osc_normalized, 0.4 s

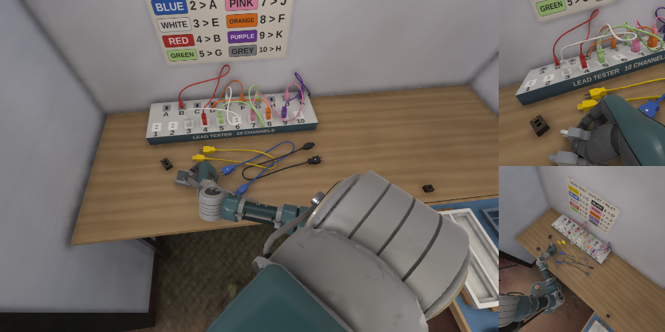R 526 -190 16, 70 29 -65, 39 -92 0, 2, tips 14 34 125, 17 58 126, 7 44 67, -10 40 59, -21 39 54. Base. Head -45 57. Camera 101 -53 693, 38 -38 -84, -71 -71 0

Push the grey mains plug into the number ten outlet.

[-0.010, -0.010, 0.145, 0.001, 0.002, 0.028, 0.99, 0.000, 0.000, 0.000, 0.000, 0.000, 0.000, 0.000, 0.000, -0.014, 0.001, 0.002, -0.007, -0.002, 0.007, -0.010, 0.000, 0.000, 0.000, 0.000, 0.000]
